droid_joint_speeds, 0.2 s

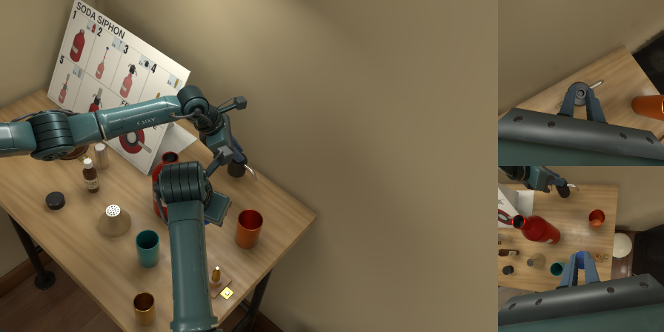R joints 72 16 -62 94 -120 91 30, 524 12 1077, 34 27 -90, 60 -80 -1, 12. L joints 59 13 -28 43 -140 62 -18, 729 215 937, 53 -22 -82, -39 -92 -1, 19. Torso joints 460. Base. Camera 274 -410 1792, 41 51 -76, 86 -50 13

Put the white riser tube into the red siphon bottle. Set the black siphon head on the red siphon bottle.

[0.35, -0.12, 0.19, -0.12, 0.28, 0.28, -0.07, 0.94, -0.26, 0.34, 0.09, 1.16, -0.02, 0.69, 0.43, 0.91, 0.003, 0.000, 0.000, 0.00]
